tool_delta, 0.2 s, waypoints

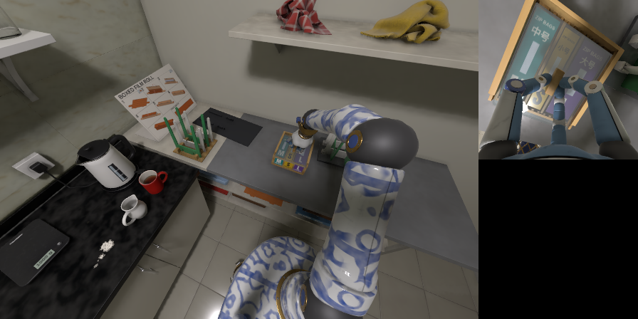R 290 611 563, 9 94 33, 90 6 -42, 8, tips 0 -20 147, 8 5 144, -4 5 146. Base. Camera 1525, 0 78 62, 100 0 0

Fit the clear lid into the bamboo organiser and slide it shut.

R506500502500500500492t500510495i495496497m509490493
